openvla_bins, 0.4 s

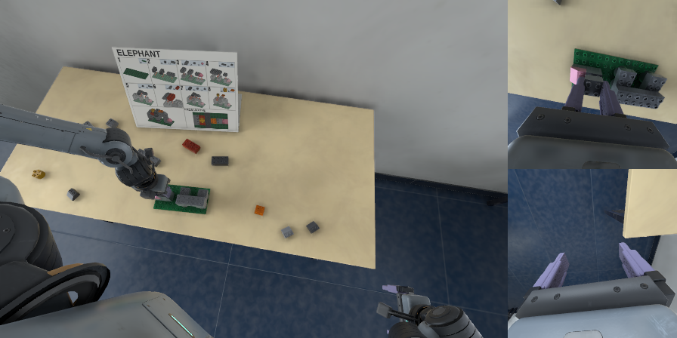R 366 374 633, 0 36 93, 7 -93 36, 94. L -311 78 815, 0 36 93, 99 10 -4, 31. Base. Camera 863, 0 -36 -93

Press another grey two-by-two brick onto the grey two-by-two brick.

128 128 128 128 128 128 255 129 129 130 128 128 128 1 128 128 128
